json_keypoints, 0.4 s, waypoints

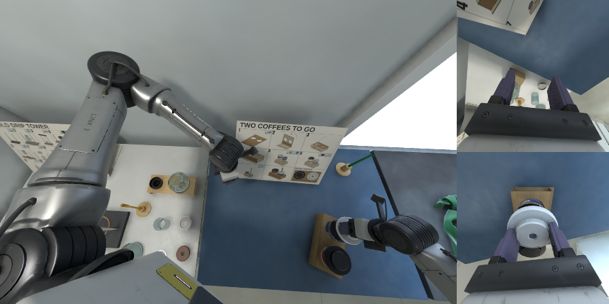R 418 -344 935, 0 0 -100, 30 -95 0, 56. L 363 126 978, 0 0 -100, -68 -74 0, 60. Base. Camera 213 32 1522, 38 22 -90, 51 -86 0
{"right": {"points": [417.8, -344.0, 1054.9, 406.3, -308.0, 934.9, 429.1, -380.1, 934.9]}, "left": {"points": [362.8, 126.5, 1098.3, 335.8, 97.0, 978.4, 389.8, 155.7, 978.3]}, "base": [0.0, 0.0, 0.000]}

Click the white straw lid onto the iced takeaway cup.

{"right": {"points": [415.0, -340.0, 1050.6, 404.1, -306.0, 930.7, 425.4, -373.5, 930.5]}, "left": {"points": [363.1, 126.5, 1098.4, 336.0, 97.0, 978.5, 390.1, 155.5, 978.3]}}
